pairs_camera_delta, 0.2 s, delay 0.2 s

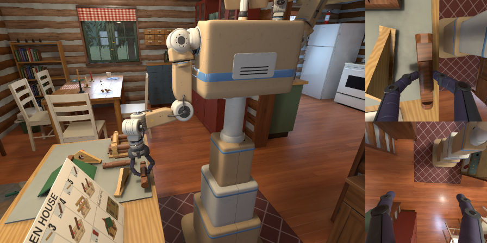R 560 -446 1242, 1 92 40, -97 10 -22, 126, tips 0 -74 146, 0 74 147. L -178 235 920, 11 90 42, 97 -20 16, 24, tips 0 20 145, 0 -20 147. Base. Camera 635, -1 -92 -40

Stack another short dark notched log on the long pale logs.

R: position x=+1 y=+0 z=+0 rotation rx=+0.0 ry=+0.0 rz=+0.1 index index_x=+0 index_y=+0 index_z=+0 | L: position x=-27 y=-66 z=+43 rotation rx=+1.4 ry=+17.3 rz=+10.0 grip=-15 thumb thumb_x=+0 thumb_y=-21 thumb_z=-10 index index_x=+0 index_y=+35 index_z=-18 | base forward=+0 left=+0 turn_left=+0.0
